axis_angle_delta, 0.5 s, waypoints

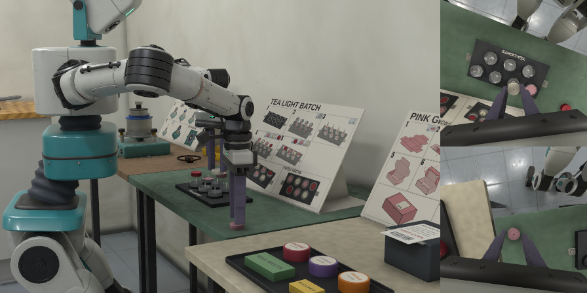R 414 -314 832, 0 0 -100, 0 100 0, 46. L 427 49 875, 0 0 -100, -71 71 0, 33. Base. Camera 146 -1644 1242, 17 97 -18, 99 -17 -1

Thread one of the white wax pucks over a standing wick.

right position: 0.0 0.0 0.0; rotation: 0.90 0.43 -0.06 0.1
left position: -0.2 -0.2 -3.0; rotation: -0.84 -0.20 -0.51 0.1; gripper: 3.0
base: 0.0 0.0 0.0
